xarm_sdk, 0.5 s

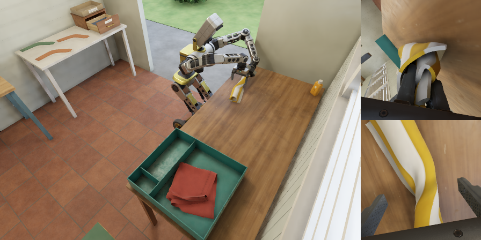R 443 -22 114, 2 0 -100, -100 -2 -2, 106. L 448 89 57, 1 -91 -41, 74 28 -61, 15. Base. Camera 944 -1368 1180, -44 51 -74, 79 61 -5
right.set_servo_cartesian([443.3, -22.2, 113.9, -179.1, -0.1, -88.8])
right.set_gripper_position(820)
left.set_servo_cartesian([447.6, 89.3, 56.5, -123.9, 43.0, 155.8])
left.set_gripper_position(115)
base.move(0.0, 0.0, 0.0)

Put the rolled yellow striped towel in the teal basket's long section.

right.set_servo_cartesian([445.8, -14.2, 44.6, -173.7, 0.0, -84.7])
right.set_gripper_position(774)
left.set_servo_cartesian([447.7, 89.6, 56.6, -123.9, 42.8, 156.0])
left.set_gripper_position(93)
base.move(0.1, 0.0, 0.0)
